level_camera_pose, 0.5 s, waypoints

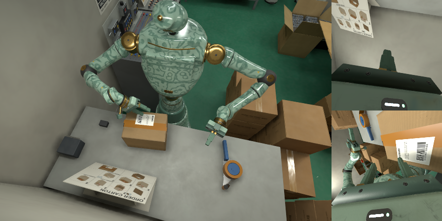R -137 859 470, 74 67 -9, -67 74 6, 60. L 216 908 296, -55 15 -82, 83 0 -55, 0. Base. Camera 1148, -2 87 49, 100 2 0
R466715367574567491433574506060 L554727324445515418583500445000 B500500500

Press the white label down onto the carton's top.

R453690369574567492434574506060
